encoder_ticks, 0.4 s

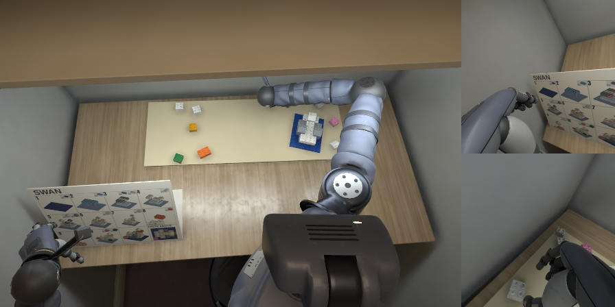R joints 78 73 -105 100 48 -90 162, 452 -540 86, 29 -14 -95, -46 -89 0, 30, tips 15 16 124, 15 77 125, 6 43 74, -10 40 66, -21 39 59. L joints 61 64 -35 119 66 -94 41, 503 313 340, 0 0 -100, -100 0 0, 96, tips 15 12 123, 21 -106 124, 4 -106 125, -13 -107 122, -28 -104 102. Torso joints 734. Camera 167 85 1098, 24 -29 -93, -74 -68 2
2930,2878,852,3190,2599,1022,3887,30,15,16,124,15,77,125,6,43,74,-10,40,66,-21,39,59,2743,2781,1653,3405,2797,975,2515,96,15,12,123,21,-106,124,4,-106,125,-13,-107,122,-28,-104,102,734

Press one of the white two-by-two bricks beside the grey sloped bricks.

2908,2867,803,3185,2482,1120,3939,30,15,16,124,15,78,125,6,44,74,-10,40,65,-21,39,59,2742,2782,1653,3404,2797,975,2515,96,15,12,123,21,-106,124,4,-106,125,-13,-107,122,-28,-104,102,734
